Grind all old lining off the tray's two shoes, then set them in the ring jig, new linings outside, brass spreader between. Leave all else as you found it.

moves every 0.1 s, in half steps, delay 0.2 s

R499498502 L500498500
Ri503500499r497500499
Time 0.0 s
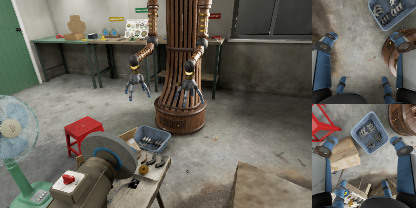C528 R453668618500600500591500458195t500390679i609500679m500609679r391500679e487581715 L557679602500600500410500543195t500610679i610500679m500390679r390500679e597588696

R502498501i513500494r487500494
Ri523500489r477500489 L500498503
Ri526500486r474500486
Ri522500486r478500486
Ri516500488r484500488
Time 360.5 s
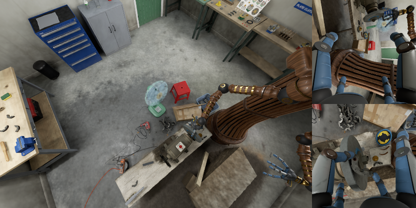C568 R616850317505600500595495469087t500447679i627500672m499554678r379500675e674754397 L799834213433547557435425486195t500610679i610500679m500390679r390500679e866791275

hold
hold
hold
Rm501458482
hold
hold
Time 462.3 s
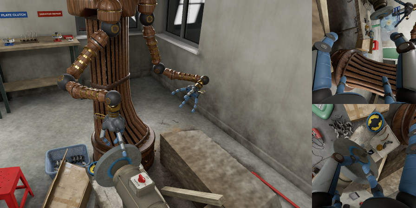C529 R445713523498600502586501550018t500468679i645500658m500506679r354500658e364652586 L561728682434547442505425434195t500610679i610500679m500390679r390500679e510686757

Rt500506500
Rt500506500
Rt500506500
Rt500506500
Rt500506500
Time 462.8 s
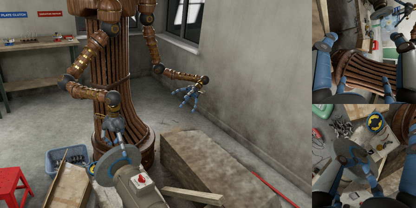C529 R445713523498600502586501550008t500478679i645500658m500506679r354500658e364652586 L561728682434547442505425434195t500610679i610500679m500390679r390500679e510686757

Rt500506500
R500494502m500508500
R500464502t500496500m500514500
R498428504t500489500m500519500
R487412515498510500500t500484500m500520501
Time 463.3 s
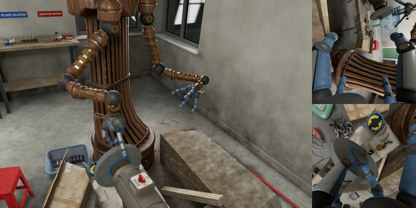C529 R445712523498600502586501550002t500486679i645500658m500508678r354500658e364651585 L561728682434547442505425434195t500610679i610500679m500390679r390500679e510686757

R471412526498524502500t500482500m500520501
R444426549496546502500t500482500m500520501e454482530
R420444570494564502500t500482500m500520500e429476558
R406452583494574502500t500482500m500519500e424480580
R404452585494578502500t500482500m500519500e424472584
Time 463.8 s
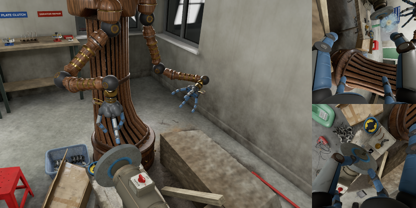C529 R437691530497600499596503527055t500462679i645500658m500537679r354500658e353646591 L561728682434547442505425434195t500610679i610500679m500390679r390500679e510686757

R406454585494578502500t500484500m500517500e437482593
R410458581494574502500m500512500e451490599
R443472555498548502500e469492564
R477490523502518502500e489492517
R496500504e498496494
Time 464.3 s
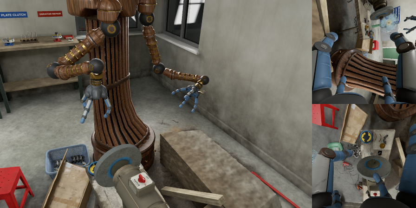C529 R412679551493600494591504459103t500438679i645500658m500561679r354500658e338642616 L561728682434547442505425434195t500610679i610500679m500390679r390500679e510685757

hold
R500498502500500500500
hold
R498498504
hold
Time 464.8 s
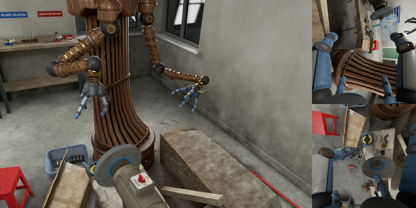C529 R411679553493600495590505457105t500437679i645500658m500562679r354500658e338641615 L561728682434547442505425434195t500610679i610500679m500390679r390500679e510685757

hold
hold
hold
hold
hold
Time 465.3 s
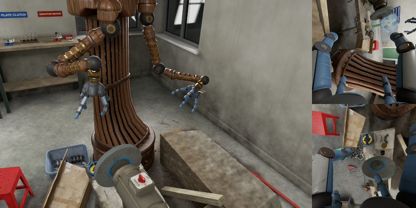C529 R411679553493600495590505457105t500437679i645500658m500562679r354500658e338641615 L561728682434547442505425434195t500610679i610500679m500390679r390500679e510685757

hold
hold
hold
hold
hold
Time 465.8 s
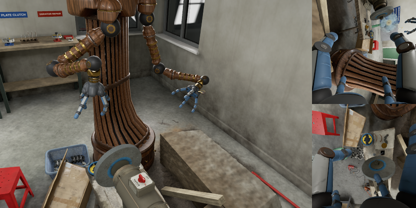C529 R411679553493600495590505457105t500437679i645500658m500562679r354500658e338641615 L561728682434547442505425434195t500610679i610500679m500390679r390500679e510685757

hold
hold
hold
hold
hold
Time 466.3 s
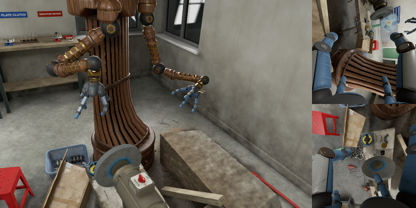C529 R411679553493600495590505457105t500437679i645500658m500562679r354500658e338641615 L561728682434547442505425434195t500610679i610500679m500390679r390500679e510685757

hold
hold
hold
hold
hold
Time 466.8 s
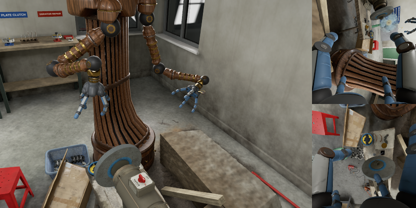C529 R411679553493600495590505457105t500437679i645500658m500562679r354500658e338641615 L561728682434547442505425434195t500610679i610500679m500390679r390500679e510685757

hold
hold
hold
hold
hold
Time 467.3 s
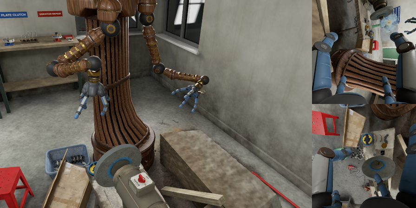C529 R411679553493600495590505457105t500437679i645500658m500562679r354500658e338641615 L561728682434547442505425434195t500610679i610500679m500390679r390500679e510685757

hold
hold
hold
hold
hold
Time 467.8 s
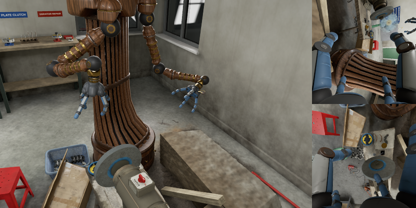C529 R411679553493600495590505457105t500437679i645500658m500562679r354500658e338641615 L561728682434547442505425434195t500610679i610500679m500390679r390500679e510685757

hold
hold
hold
hold
hold
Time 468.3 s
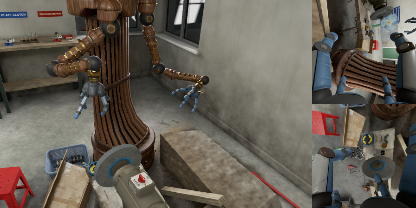C529 R411679553493600495590505457105t500437679i645500658m500562679r354500658e338641615 L561728682434547442505425434195t500610679i610500679m500390679r390500679e510685757

hold
hold
hold
hold
hold
